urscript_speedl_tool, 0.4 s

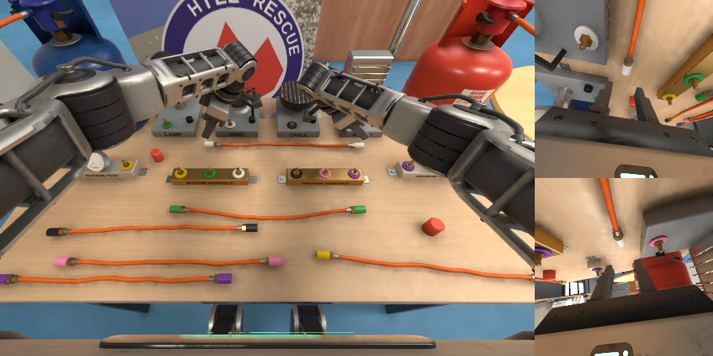R 259 413 460, 73 68 1, -2 0 100, 36. L -163 412 465, -49 87 2, -4 0 -100, 39. Base. Head 0 54. Camera 1226, 0 81 58, 100 0 0

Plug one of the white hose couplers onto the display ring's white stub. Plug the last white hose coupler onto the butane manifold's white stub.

speedl(in_tool([0.023, -0.001, 0.020, 0.00, 0.00, 0.00]), a=5) # right
rq_move(171) # right
speedl(in_tool([0.013, 0.001, 0.027, 0.00, 0.00, 0.00]), a=5) # left
rq_move(164) # left
set_base([0.000, 0.000, 0.000])
set_head([0.00, 0.00])
